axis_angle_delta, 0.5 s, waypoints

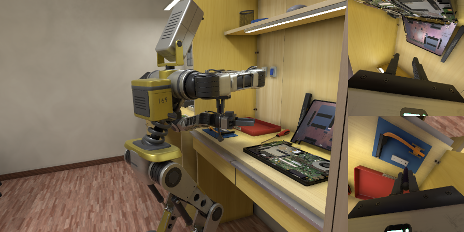R 426 48 123, 0 0 -100, -30 95 0, 13. L 260 -274 140, 46 -89 0, 89 46 0, 36. Base. Camera -572 -837 399, 58 78 -22, 80 -60 -5

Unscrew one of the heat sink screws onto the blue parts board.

right position: -0.5 -0.3 2.0; rotation: 0.00 0.00 -1.00 9.6; gripper: 0.0
left position: 0.0 0.0 0.0
